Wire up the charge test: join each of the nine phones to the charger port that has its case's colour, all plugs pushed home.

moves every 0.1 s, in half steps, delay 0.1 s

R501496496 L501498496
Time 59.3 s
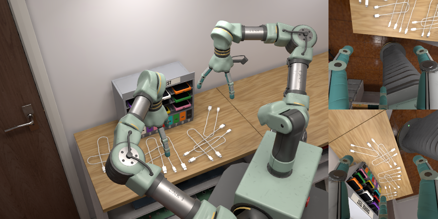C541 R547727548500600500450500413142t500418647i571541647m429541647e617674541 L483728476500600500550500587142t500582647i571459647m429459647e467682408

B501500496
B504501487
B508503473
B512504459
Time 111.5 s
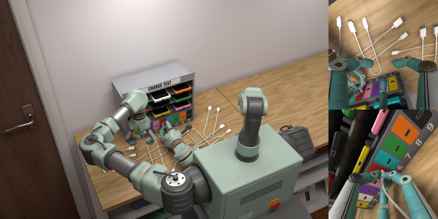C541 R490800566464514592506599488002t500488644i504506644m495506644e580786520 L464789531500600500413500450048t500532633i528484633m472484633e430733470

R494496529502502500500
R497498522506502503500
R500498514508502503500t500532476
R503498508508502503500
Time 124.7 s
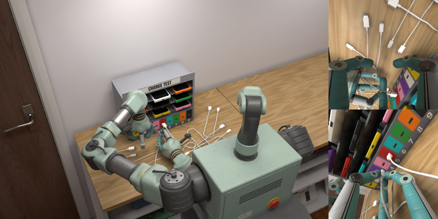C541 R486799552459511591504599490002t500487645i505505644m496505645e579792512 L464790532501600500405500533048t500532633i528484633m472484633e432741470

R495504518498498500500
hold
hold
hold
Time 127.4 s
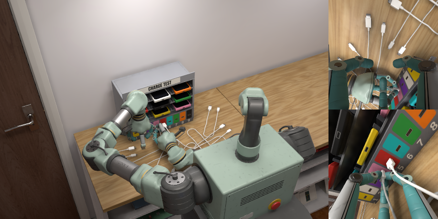C541 R481801563461512591506599490003t500489644i505507644m496507645e573786517 L464790532500600500405500530048t500532633i528484632m472484633e432741470

R504500503508500503500
hold
hold
Rt500533476
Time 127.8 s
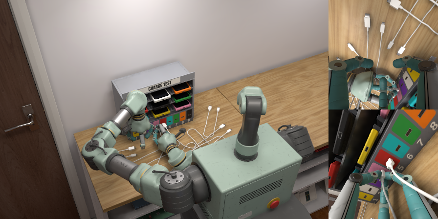C541 R482801562461508592504600494003t500488644i505506644m496506645e574787516 L463790532500600500405500530048t500532633i528484632m472484633e432740470

hold
hold
R501496504t500527481i469479467m531478465 L497500490500490500500
R504496501t500499498i495494493m506493492 L493504479500478500500
R507492491t500463504i534516504m468515504 L482512457500458500500
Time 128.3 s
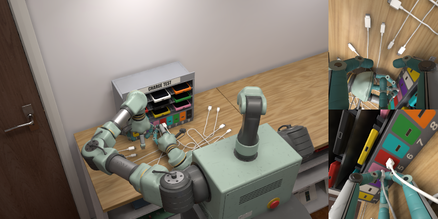C541 R482801562461507592504600494003t500488644i505506644m496506645e574787516 L463790532500600500404500529048t500532633i528484632m472484633e431740470

R514488476498502500500t500454503i548525503m453524503 L473518435500438500500
R523480453492500497500t500451501i548526503m449526502 L464524416500420500500
R529476436485500494500t500475498i528516498m468517498 L459526403500410500500
R535468422473500490500t500491499i511506498m487507498 L457526403500408500500e452504412
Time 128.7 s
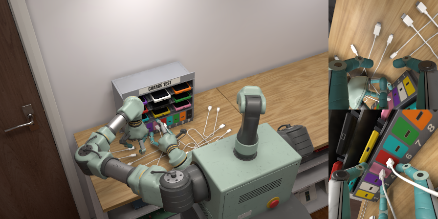C541 R483800560461509592505600492087t500445648i544526649m458525649e575788515 L459793524500600500400500501048t500532633i528484632m472484633e425740462

R538464417462500486500 L460526409498412500500
R538460417458496484500t500501500 L470522427498430500500
R538458419462488486500e507524469 L479514449498448500500
R535456424475476494500 L490506470500470500500
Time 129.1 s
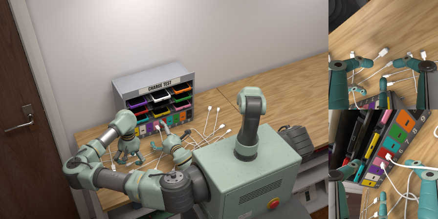C541 R488796547462527588511596475111t500436647i554532647m445531647e578793510 L453798509500600500411500455048t500532633i528484632m472484633e418740448

R532456430490464503500
R531456436504454513500
R529456439516448518500
R527456441523446523500 L502498498
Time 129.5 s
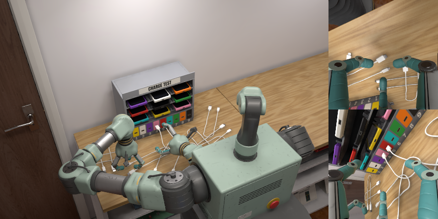C541 R493789536449536578517593468110t500437647i554532647m445531647e584794511 L451799506500600500417500444048t500532633i528484632m472484633e417740445

R525458441529448526500
R524460443530452529500
R522464447530456529500
R518470458525466522500
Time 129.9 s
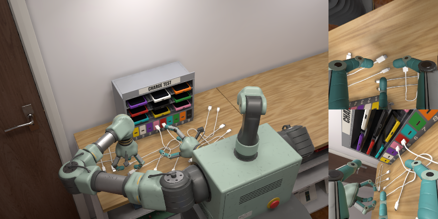C541 R496782526425517564511598486110t500437647i554531647m445531647e600788520 L451799506500600500417500444048t500532633i528484632m472484633e417740444

R513478467520474517500
R509486481
hold
hold
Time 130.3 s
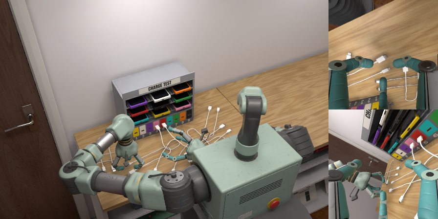C541 R497778520415502552502600498110t500437647i554531647m445531647e608783524 L451799506500600500417500444048t500532633i528484632m472484633e416740444

hold
R502498498
hold
L502500498t500497500i496502500m504502500
L500520498500496500500t500496500
L499544496500492500500i496502500m505503500
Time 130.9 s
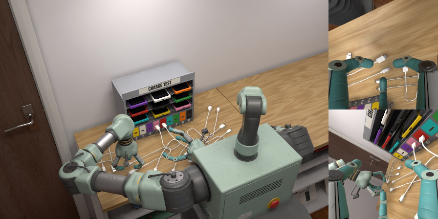C541 R498778520414501551501600499110t500437647i554531647m445531647e608783525 L451799506500600500417500444047t500531633i527485632m473484633e417740444

L499560496498490500500t500497500i496502500m504503500
L499560496t500494500i496502500m504503500
L498550498i496502500m505503500
L500536498500498500500i496502500m505502500
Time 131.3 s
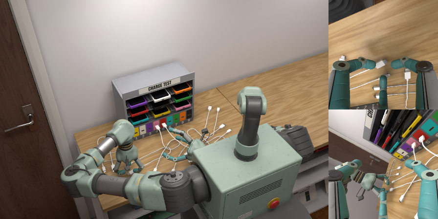C541 R498778520414501551501600499110t500437647i554531647m445531647e608783525 L451807505500600500420500441036t500526633i522487632m478488633e417744444

L502524498t500497500i496502500m505502500
L502514498t500497500i496502500m505503500
Lt500497500i496502500m504503500
Lt500496500i496502500m504503500
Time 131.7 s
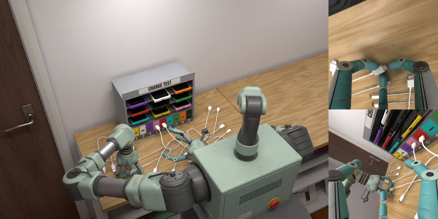C541 R498778520414501551501600499110t500437647i554531647m445531647e608783525 L450812505500600499420500440025t500521633i518490632m484490633e418748443

Lt500496500i496502500m502501500
Lt500496500i501500500m499500500
Lt500496500
Lt500499499i496502498m504502498
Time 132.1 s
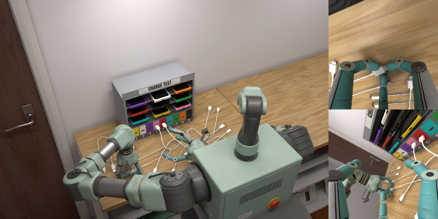C541 R498778520414501551501600499110t500437647i554531647m445531647e608783525 L451812505500600500420500440019t500517633i516491633m485492633e418748443

Lt500498497i492504495m508504495
Lt500496496i490506494m511506493
Lt500496497i490504495m510505494
Lm510504494
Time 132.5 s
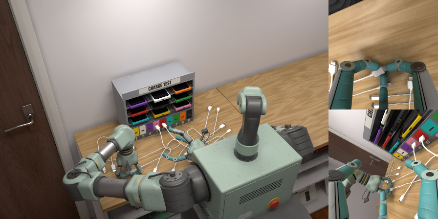C541 R498778520414501551501600499110t500437647i554531647m445531647e608783525 L450813505500600499420500440017t500515631i516492632m486493632e418748443

Lt500498499i491502496m509502495
Lt500499500i492501496m508501496
Rt500504500i497498500m503498500 L502496498
Rt500512500i490494500m510495500 L502488498
